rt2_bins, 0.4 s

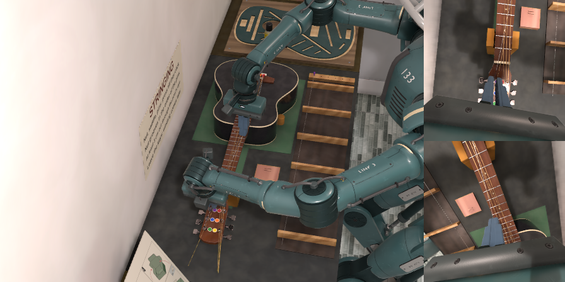R 524 -16 831, 1 3 -100, 99 -16 1, 0. L 559 247 804, -3 -38 -93, -99 14 -2, 6. Base. Camera 284 1339 2086, 17 -71 -69, -98 -22 -2

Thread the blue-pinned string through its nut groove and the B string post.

0 138 156 126 133 127 133 254 124 123 143 158 127 136 162 128 128 128
